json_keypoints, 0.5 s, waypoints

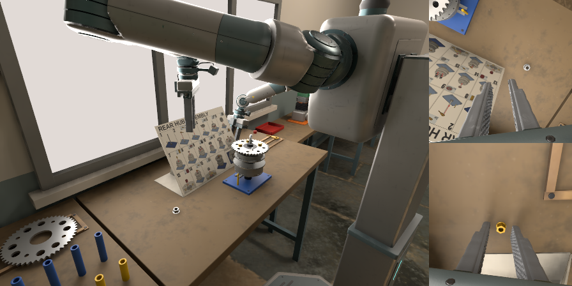R 673 -107 24, 0 28 -96, -100 2 0, 35. L 440 316 297, 0 0 -100, -70 72 0, 27. Base. Camera -228 752 579, 71 -58 -40, -63 -78 1
{"right": {"points": [672.7, -140.2, 139.2, 700.5, -107.7, 23.8, 646.0, -106.8, 23.8]}, "left": {"points": [439.3, 316.4, 417.0, 423.3, 332.7, 296.9, 455.9, 299.3, 297.1]}, "base": [0.0, 0.0, 0.000]}

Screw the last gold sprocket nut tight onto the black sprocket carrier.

{"right": {"points": [672.2, -140.8, 132.1, 683.0, -108.0, 16.8, 663.0, -107.6, 16.7]}, "left": {"points": [439.4, 316.2, 417.0, 423.3, 332.6, 296.9, 456.0, 299.1, 297.1]}, "base": [0.0, 0.0, 0.001]}
